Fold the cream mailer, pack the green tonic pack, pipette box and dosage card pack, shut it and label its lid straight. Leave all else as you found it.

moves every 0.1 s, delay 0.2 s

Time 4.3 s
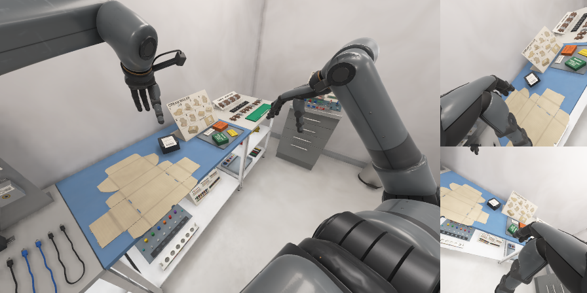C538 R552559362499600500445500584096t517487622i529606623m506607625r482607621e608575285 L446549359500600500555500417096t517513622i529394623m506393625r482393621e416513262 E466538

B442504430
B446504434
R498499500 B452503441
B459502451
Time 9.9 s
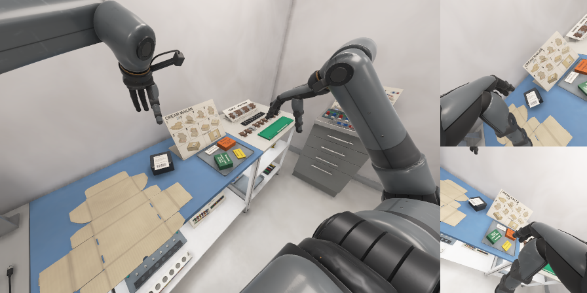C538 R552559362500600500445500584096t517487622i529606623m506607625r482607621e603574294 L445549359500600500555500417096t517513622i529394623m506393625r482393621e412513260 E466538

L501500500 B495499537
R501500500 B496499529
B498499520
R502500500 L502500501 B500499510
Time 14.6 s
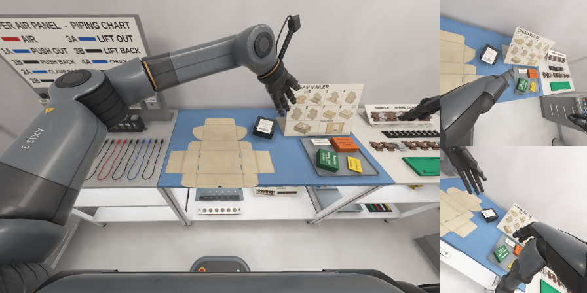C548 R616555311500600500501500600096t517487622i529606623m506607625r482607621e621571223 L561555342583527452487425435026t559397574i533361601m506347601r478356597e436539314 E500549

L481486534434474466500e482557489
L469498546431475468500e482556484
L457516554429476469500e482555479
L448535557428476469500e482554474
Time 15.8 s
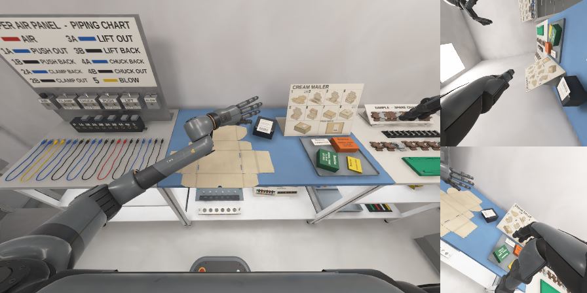C548 R616555311500600500501500600096t517487622i529606623m506607625r482607621e621571223 L513601383526546585410544504026t559397574i533361601m506347601r478356597e414601284 E500549

L440554478471488496500e490516460
L444545477476491498500e491512464
L450537475480493499500e493509467
L456531474483495499500e494506470
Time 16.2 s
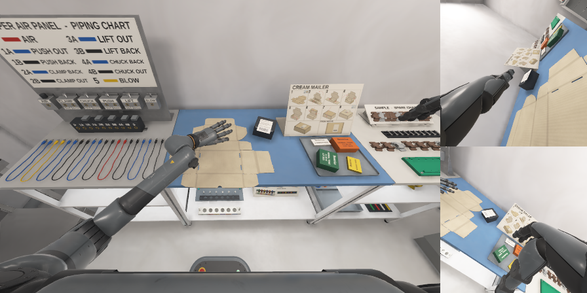C548 R616555311500600500501500600096t517487622i529606623m506607625r482607621e621571223 L488632373520584551422545457026t559397574i533361601m506347601r478356597e409611266 E500549

L463525475486496499500e495504474
L471519477489498499500e496502478
L477514481491499499500e497501483
L484510486493499499500e497501488
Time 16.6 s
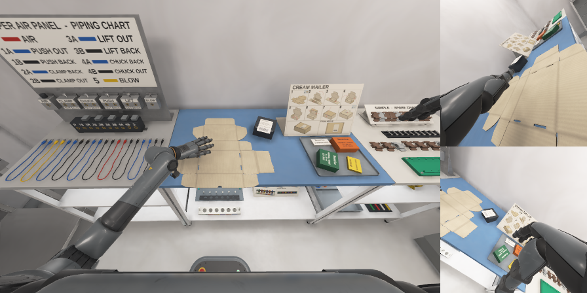C548 R616555311500600500501500600096t517487622i529606623m506607625r482607621e621571223 L468646361520594529427533440026t559397574i533361601m506347601r478356597e406614252 E500549

L491506491496499500500e498501493
L496503496e499500497
Le500499500
hold
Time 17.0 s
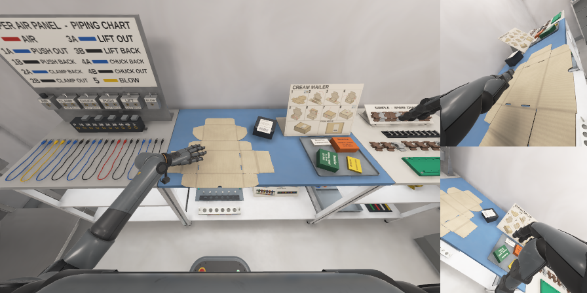C548 R616555311500600500501500600096t517487622i529606623m506607625r482607621e621571223 L461651354521596519429528436026t559397574i533361601m506347601r478356597e405614246 E500549

hold
R500503502
R499517510500499503500
R498533520500498505500
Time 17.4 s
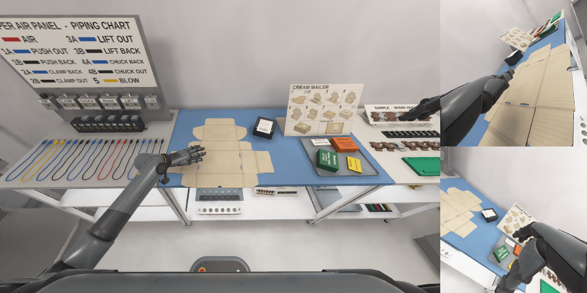C548 R616555311500600500501500600096t517487622i529606623m506607625r482607621e621571223 L460652353520596519429528435026t559397574i533361601m506347601r478356597e405614246 E500549

R499542525499498506500
R499544526499497507500
R498545527500497507500
R496545527500498507500
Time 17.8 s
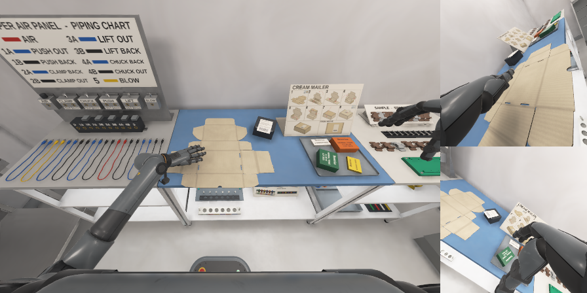C548 R616567318493600499499501600096t517487622i529606623m506607625r482607621e620574223 L460652353520596519429528435026t559397574i533361601m506347601r478356597e405614246 E500549

R492543526500497506500
R487542526500496505500
R479539526500495504500
R473537525500494503500
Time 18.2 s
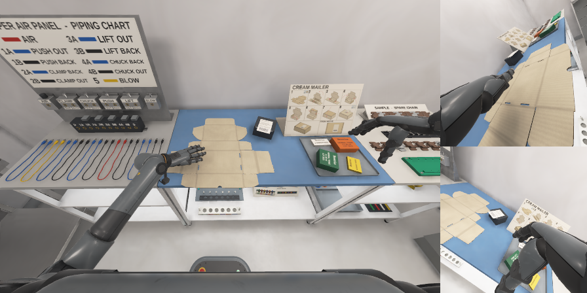C548 R613587330483598497494502600096t517487622i529606623m506607625r482607621e619578226 L460652353520596519429528435026t559397574i533361601m506347601r478356597e405614246 E500549

R471535524500493502500e499505517
R470534524500493502500e499504519
R467532523500493502500e496508521
R463529521501493501500
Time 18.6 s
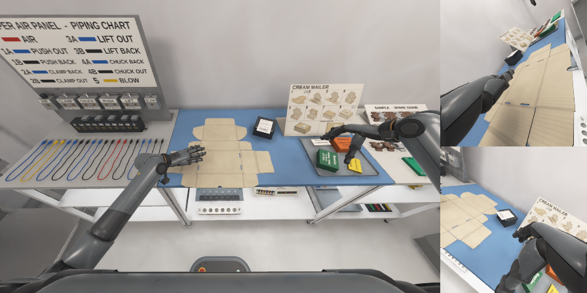C548 R601605342478597494483503599096t517487622i529606623m506607625r482607621e619581235 L460651353520596519429528435026t559397574i533361601m506347601r478356597e405614246 E500549

R459526520501492500500
R457524519501491500500
R457523518501491500500
R457523517501491499500
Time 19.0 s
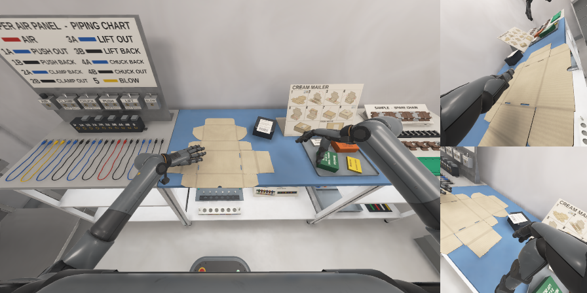C548 R585618351478597491472502596096t517487622i529606623m506607625r482607621e615586246 L460652353520596519429528435026t559397574i533361601m506347601r478356597e405614246 E500549

R456520514502491499500
R456517511502491499500
R455513507503491498500
R455510504503491497500
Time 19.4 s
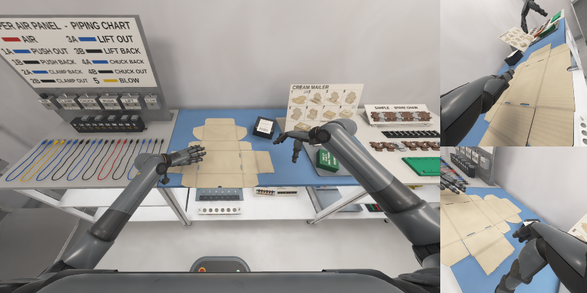C548 R568627357480597489460502592096t517487622i529606623m506607625r482607621e611590254 L460652353520596519429528435026t559397574i533361601m506347601r478356597e405614246 E500549

R455509502503490497500
R456509502503490497500
R457509503503491497500
R458509504503491498500
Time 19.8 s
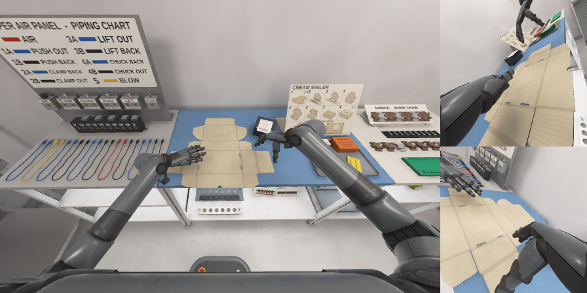C548 R549632360486599491447501585096t517487622i529606623m506607625r482607621e605595263 L460652353520596519429528435026t559397574i533361601m506347601r478356597e405614246 E500549

R458510504504491498500
R459510504504491498500
R460510504503490498500
R462511505503491498500 L500502500
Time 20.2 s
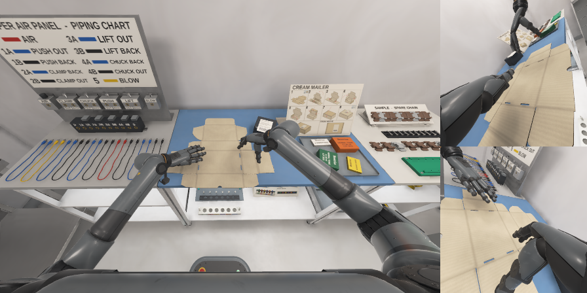C548 R530636362491599494436499577096t517487622i529606623m506607625r482607621e597598270 L460652353520596519429528435026t559397574i533361601m506347601r478356597e405614246 E500549

R466516505504492498500 L500516500499500500500
R472522504503493499500 L500530500
R483529502502496500500 L500533500
R494532501 L500529499
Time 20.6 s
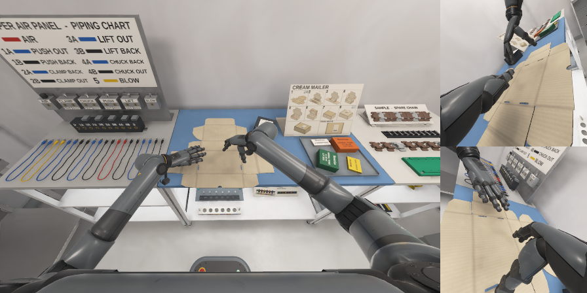C548 R513642364495600497426498567096t517487622i529606623m506607625r482607621e587601278 L460655353520596518429527435026t559397574i533361601m506347601r478356597e406614246 E500549

R500521499 L500516499
R501507499
hold
L500500500
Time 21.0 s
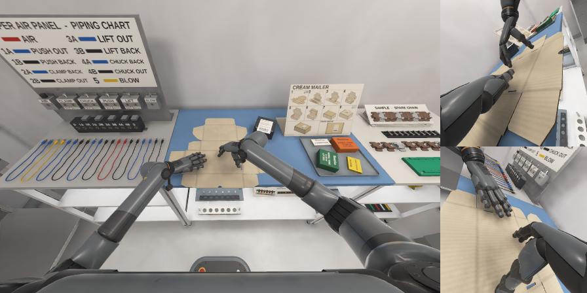C548 R509653365496600499423497564096t517487622i529606623m506607625r482607621e582603278 L460666353520596518429527435026t559397574i533361601m506347601r478356597e407615246 E500549

hold
hold
hold
hold
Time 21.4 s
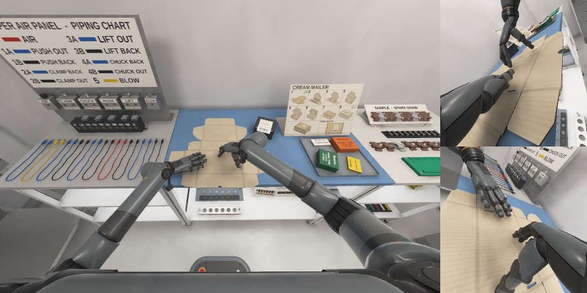C548 R509653365495600499423497564096t517487622i529606623m506607625r482607621e582603278 L460666353520596518429527435026t559397574i533361601m506347601r478356597e407615246 E500549

hold
R500501500 L500501500
R500503500 L500503500
R500504500 L500504500
R500505500 L500505500
R500505500 L500505500
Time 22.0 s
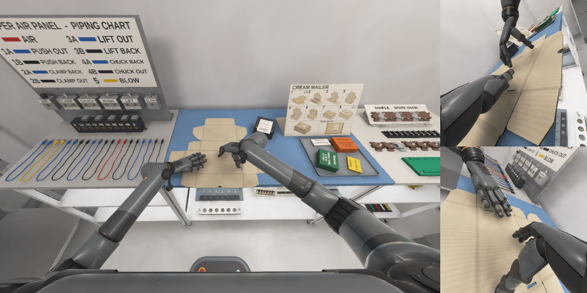C548 R509654365495600499423497564096t517487622i529606623m506607625r482607621e582604278 L460667353520596518429527435026t559397574i533361601m506347601r478356597e408615246 E500549

R500505500 L500505499
R500505500 L500505499
R500505499 L500505500
R500505499 L500505500
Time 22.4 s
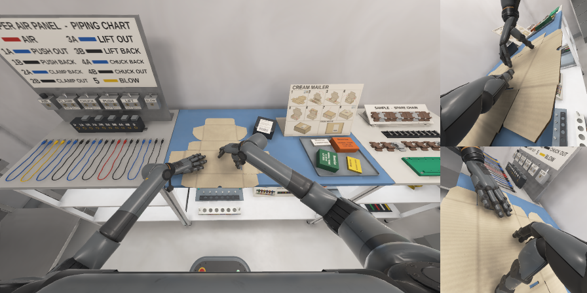C548 R509656365495600499424497564096t517487622i529606623m506607625r482607621e582604278 L460669353520596518429527435026t559397574i533361601m506347601r478356597e408615247 E500549

R500506499 L500505500
R500500500 L500499500i500497496
Li500497496
hold
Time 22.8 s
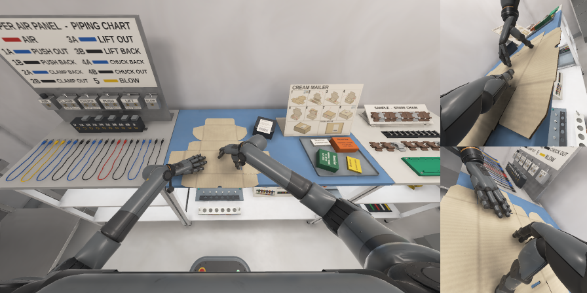C548 R509657366495600500424496564096t517487622i529606623m506607624r482607621e581604278 L460671354520596518429527435027t559397574i533360600m506347601r478356597e408616247 E500549

hold
R501500499 L500499500i500500499
hold
R500501500 L500503500i500500499
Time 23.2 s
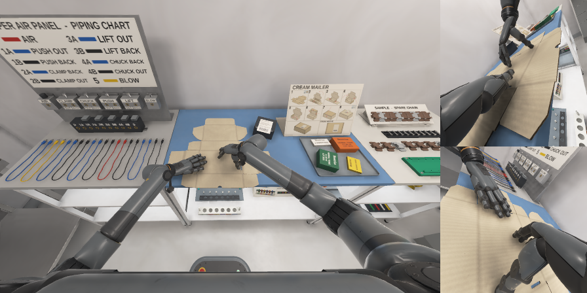C548 R509657365495600499424497564096t517487622i529606623m506607624r482607621e582604278 L460671353520596518429527435027t559397574i533360600m506347601r478356597e408616247 E500549

R500503500 L500511500i501496495
R500505497 L500516497i501495494
R500505490 L500513489i500497496
R500504479499499499500 L501509478i500499498m500502502
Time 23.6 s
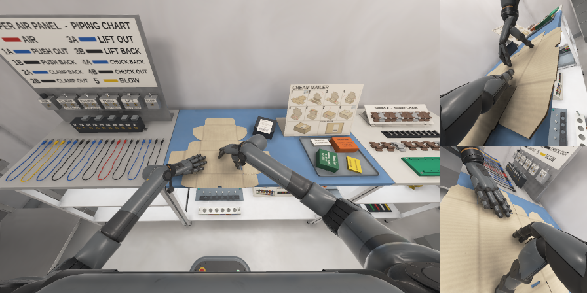C548 R509657365495600500424497564096t517487622i529606623m506608624r482607621e582604278 L460672354521596519429528435028t559397574i533358598m506346600r478356597e408616247 E500549

R500504466 L501506464m500503504
R500504458m500498501 L500506455i500503502
R499503455499499500500t502500500m500497501 L499506453498500502500i500503502m500504505
R499503461m500496501 L499506459i500503502m500505506r500503503
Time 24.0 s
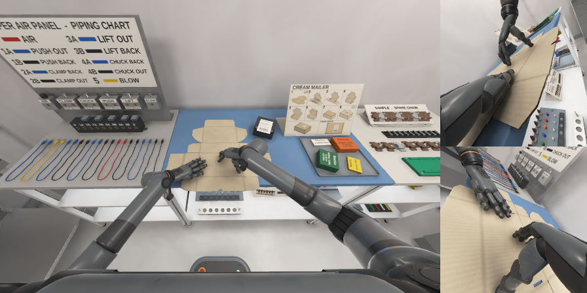C548 R509657357496600500423497564096t516487622i529606623m506609624r482607621e585606272 L460673345522595520430530435030t559397574i534356595m506344598r478354595e407616238 E500549

R500504472t502500500m500496501 L499506470i500504502
R500504483 L500506481i500501498m500505506r500502502
R500503492 L500506490497501502500i500501498m500506506r500503502
Li500502499m500506507r500503503
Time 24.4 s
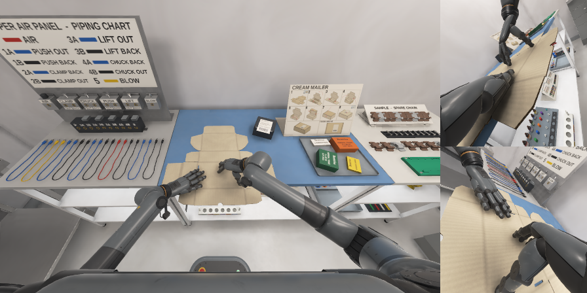C548 R509658341495600500423496563096t517487622i529606623m506608624r482607621e590609260 L460673329522595521431530435030t559397574i533356595m506345599r478355596e405613223 E500549

Li500501499m500507508
Rt501501501 Li500500501r500501502
Lm500508509r500502503
Rm500497501 Li500501503m500509510r500503504
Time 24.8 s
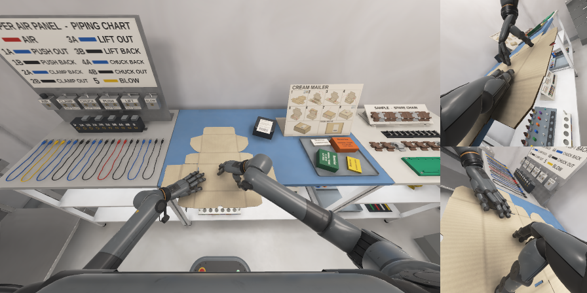C548 R508657340495600500422496563096t517487622i529606623m506608624r482607621e591609259 L460673328522595521431530435029t559397574i533357592m506345598r478354595e405613222 E500549

R500500499t500505501i500496501m500494500r500496500 L500501498i500501502r501504505e504502500
R500491499t500506502i499491501m500489500r501490500 L500490498i500501502m500510511r501505505
R496486498499503499500t500508502m500495500r500495500 L494483504498502502500i500503504
R485489492499509499500t500506501i500496500m500495500r500495500 L481487518499505502500i500502504m500506506r500500501
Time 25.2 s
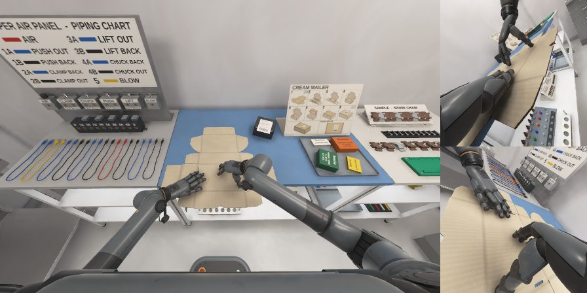C548 R509657339496600500422497563096t517488622i529605624m506606625r482606621e591609259 L460673327522595521431530435029t559397574i533357594m506346600r478355596e405613222 E500549

R475496486498515499500t500511501i500497501m500498500 L472493530501508502500i500501502m500499499r500497498
R472499486498517499500t500500499i500499500m500499500r500499500 L467496536501509502500i500499499m500494494r500498498e478489541
R472499486499517499500t500502500i500497500m500499500r500499500 L466497537502509501500i500498498m500493493r500498497e485490540
R473498486499517499500t500497499i500501499 L467497537502509501500e490491540
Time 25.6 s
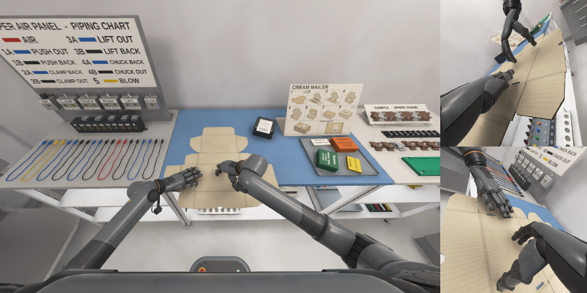C548 R503653336496600498431499573082t517498624i528596625m506598625r483598621e586612257 L453668334520596519425528440024t559397574i533359598m506354609r478357599e398610230 E500549

R474499486498517499500 L468496536502509501500r500498497e495492541
R474501488498516499500i500502500 L469496536502509501500
R478505490499513499500 L469498537503509501500
R488512494500507499500 L471503539503508501500
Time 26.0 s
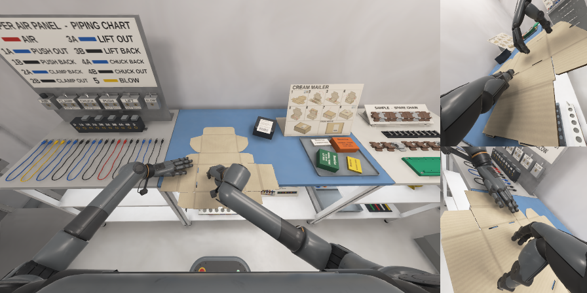C548 R491652330497600496453502588082t517498623i528596624m506597625r483597621e572619253 L439666350521596519417528451028t558397574i533357596m506347602r478358600e394606247 E500549

R496514498500503500500 L475508539504506500500
R500508500 L480511536504504500500
L484511529504503500500
L491507515
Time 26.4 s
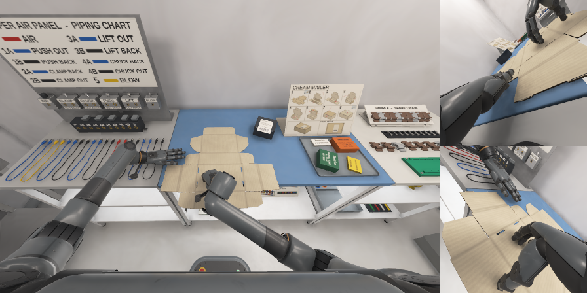C548 R485656327497600496465502594083t517497623i528597625m506596624r483597621e565622250 L425668369524595521412531464028t558397574i533357596m506347602r478358601e402601274 E500549

hold
hold
Rm500502501
hold
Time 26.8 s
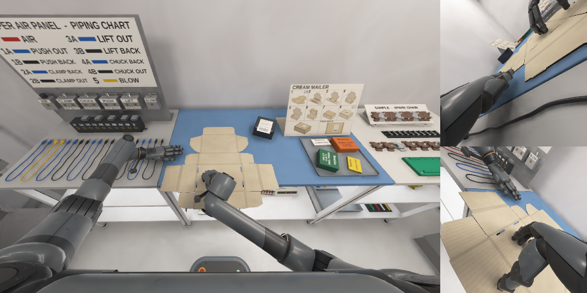C548 R485656327497600497465502594083t517497623i528597625m506596624r483597621e565622250 L422670375525594524411532467028t558397574i533357596m506347602r478358601e405599280 E500549

hold
R501503500 L499502501
hold
hold
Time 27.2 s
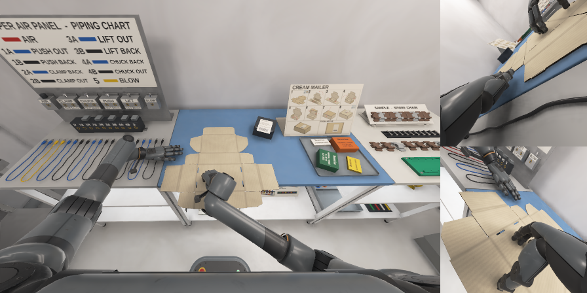C548 R485656327497600497465502594083t517497623i528597625m506596625r483597621e565622250 L422670375524594524411531467028t558397574i533357596m506347602r478358601e405599280 E500549

R501504498504499500500
R501505497509499500500
R501505496513500500500
R501505495515500500500
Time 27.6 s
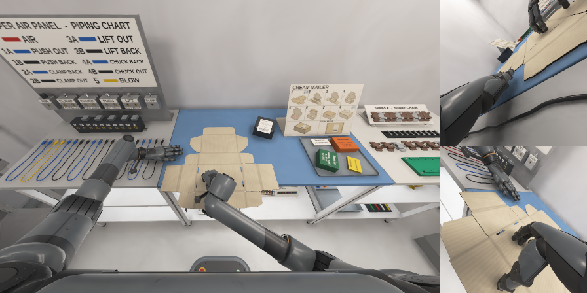C548 R485657327497600500465499594083t517497623i528597625m506596625r483597621e566622249 L422671375524594523411531467028t558397574i533357596m506347602r478358601e405599280 E500549

R501505495514499500500
R500505496512499500500t499500501m500499500 L503500500
R500503498507500500500 L517501503501500499500
Rm500499499 L534502506502500498500
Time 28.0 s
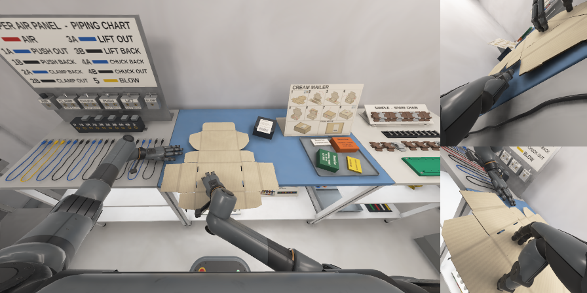C548 R485658326497597523465478591084t517497623i528597625m506598625r483597621e569622241 L422670376524594524411531467028t558397574i533357596m506347602r478358601e405599280 E500549

L543502507502499498500
R501501500499500500500 L545502508503499498500
R501499502494500500500 L542501507503499498500
R501497504488500500500e497499516 L537501506502499498500
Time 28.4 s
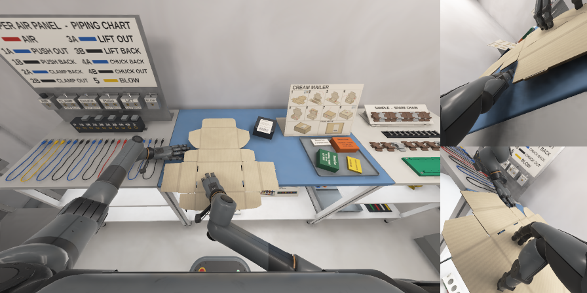C548 R485659326497597526465475590083t516497624i528597625m506596624r483597621e569622240 L437671378527593526412534467028t558397574i533357596m506347602r478358601e410603279 E500549

R500497505485500500500t501500499m500500501 L522501504
R500499505484500500500 L507500502501500499500m500499498
R500505504486499499500 Lm500499498
R500512504489499499500 L500500500m500499498
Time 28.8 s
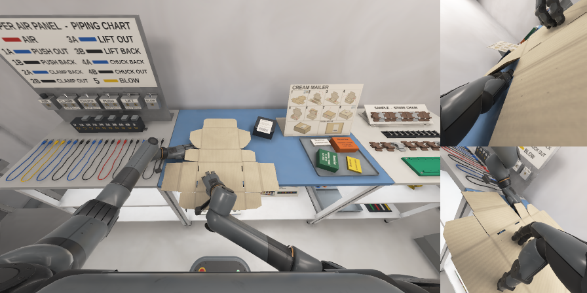C548 R485657327497600509465490593082t517497624i528597625m506596624r483597621e566622247 L449672380528592529413537467028t558397574i533357596m506347602r478358601e414605279 E500549

R500514502492500500500m500503502 Lm500499499
Rm500505502
Rm500506503
Rm500507503
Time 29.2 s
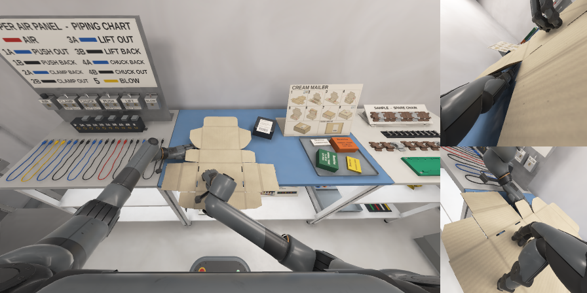C548 R485657329496600500465499594081t517497623i528597625m506592623r483597621e565622251 L449672380529591529413538467028t558397574i533358597m506348602r478358601e414605280 E500549

Rm500508503
Rm500510503 L500498503501501500500
Rm500511503 L503489513506505500500
Rm500512503 L507480524512508499500
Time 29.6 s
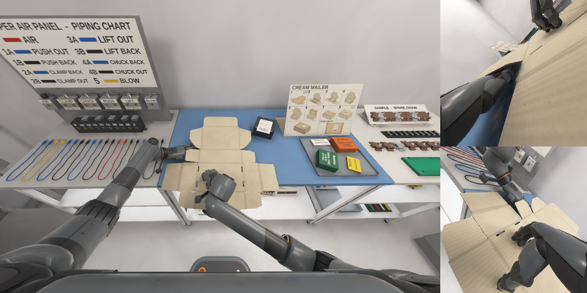C548 R485657329496600501465498594081t517497623i528597625m506592623r483597621e565622250 L449672381529591529413538467028t558397574i533358597m506347602r478358601e414605280 E500549

R501515499494499499500m500512503 L509475527515509498500
Rm500513502 L510473524515510499500m500498498
Rm500514502 L508472514515509501500
Rm500515502 L507471506515508503500i500498497m500501500
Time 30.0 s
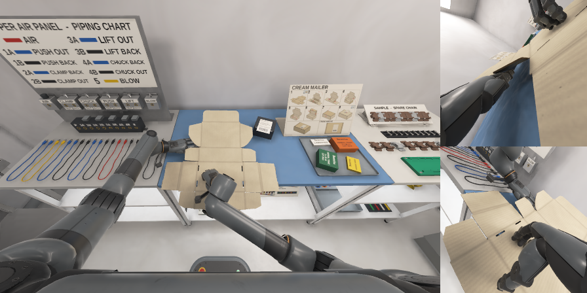C548 R484656329496600501465497594081t517497623i528597625m506593624r483596621e565622251 L453661390535583543411543488028t558397574i533359598m506346601r478358601e418600288 E500549

Rm500515502 L507474500514507504500m500501501e487505486
Rm500516502 L511477498512507503500i500498497e489504489
Rm500516501 L519482493507508504500
L526489485501509505500t499499499
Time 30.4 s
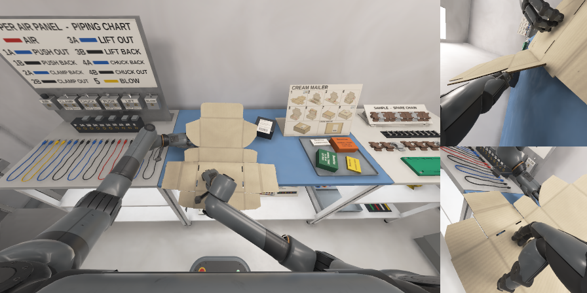C548 R485656329496600501465498594082t517497623i528597625m506595625r483597621e565622250 L457649391537574557408539508029t559397574i533357596m506347601r478358601e414602284 E500549

Rm500515500 L520497472494506506500i500500501
L509505460490503506500i500501502
R500514501 L502514456488501505500
L499518460489500504500t502501500
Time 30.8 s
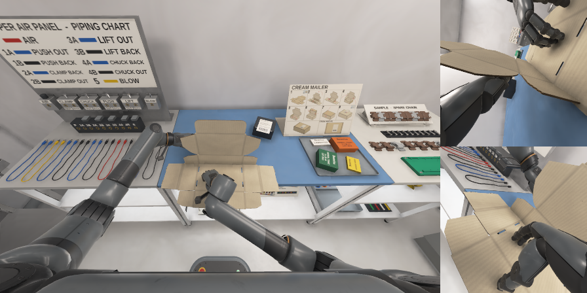C548 R484657329496600500465498594083t517497623i528596625m506596625r483597621e565622250 L465646378535580550406531515027t556396574i533356596m506347601r478358601e408605276 E500549

L499513477493500502500
Rm500512499 L498506497497499500500t505502500
Rm500511499 L493498521499497500500
L487494537500495500500
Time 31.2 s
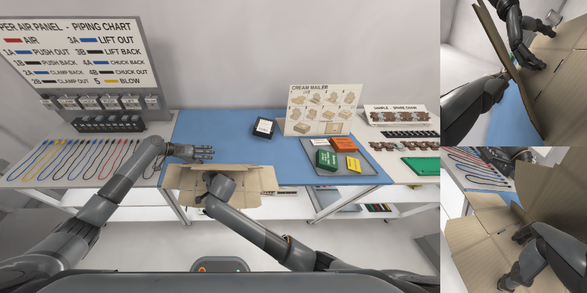C548 R485657329496600500465498594084t517497623i528596625m506599625r483597621e565622251 L465651367531586541405529511027t555396574i533357597m506347601r478358601e404607269 E500549

Rm500510500 L480495540500494499500t503501500
Rm500509500 L474501536500493499500
L467507531500492498500
Rm500509500 L461513525500491497500
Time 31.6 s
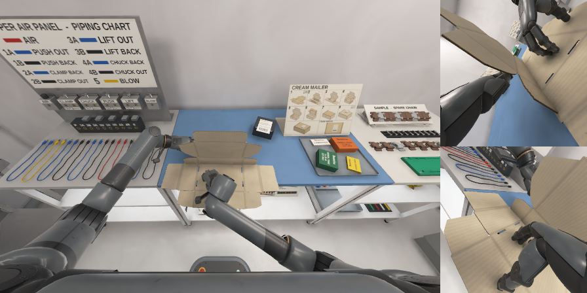C548 R484657329496600500465498594084t517497623i528596625m506599624r483597621e565622250 L459648380529586543405530503028t559397574i533357597m506347601r478358601e407604277 E500549

Rm500508500 L458515514498489498500
Rm500508501 L459516502496488501500t499500500
Rm500508501 L463514490493486504500
Rm500507501 L468512480491486506500t498500500e475503469
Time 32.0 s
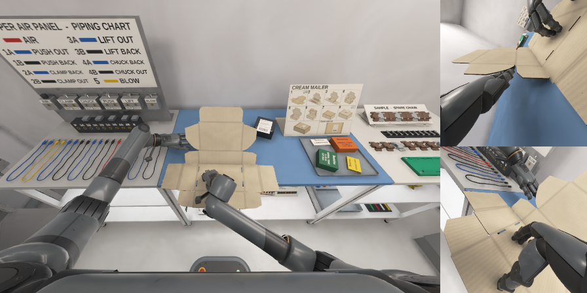C548 R485657329496600500465499594084t517497623i528596625m506599624r483597621e565622250 L442653387524586545406533488029t560397574i533357597m506347601r478358601e408601281 E500549

L472510475491486506500
Rm500507502 L475509474491485505500
Rm500506502 L478507474490485504500t500499500
Rm500506502 L481506476490486503500t499499500
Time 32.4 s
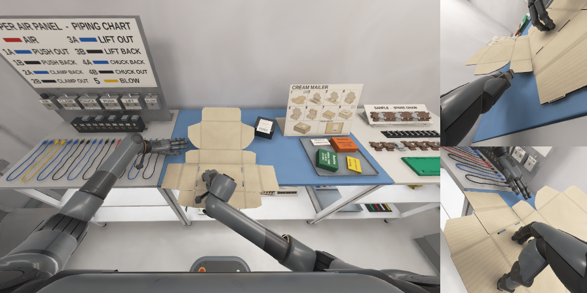C548 R485657329496600500465499594084t517497623i528596625m506599624r483597621e565622251 L427658376506593536410521462028t557397574i533357597m506347601r478358601e396602266 E500549

Rm500506502 L489504486494492502500t500499500
hold
Rm500505502 L499502502
Lt500500501
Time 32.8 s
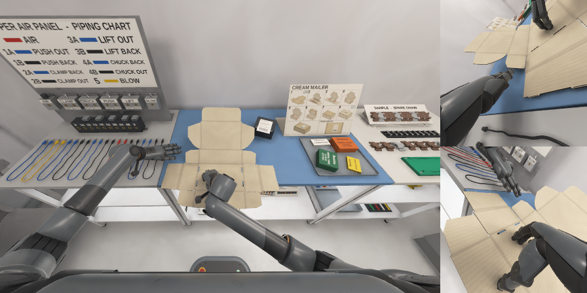C548 R485657329496600500465498594084t517497623i528596625m506598625r483597621e565622251 L421659369499596528415514449028t558397574i533357597m506347601r478358601e392602259 E500549

Rm500505501 Lt498500500
Lt500500501
Rm500505501 L499503503t499500500
L499503504t501500500
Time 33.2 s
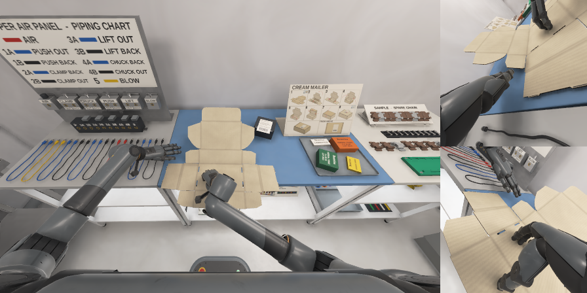C548 R485657329496600500465498594084t517497623i528596625m506598625r483597621e565622251 L421659368499596528415514449028t558397574i533357597m506347601r478358601e392602259 E500549

Rm500504501 Lt500499500
hold
hold
Rm500503502 L509511495497492500500t501500500
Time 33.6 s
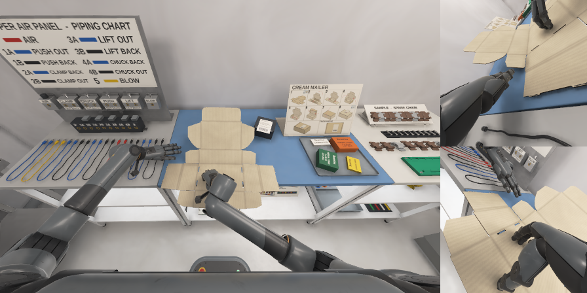C548 R485657329496600500465498594084t517497623i528596625m506598624r483597621e565622250 L421659369499596528415514449028t559397574i533357597m506347601r478358601e392602259 E500549

L519518490495486500500t499500500
L526514492497491501500t499500500
L528504496499499501500
L522491485499501503500
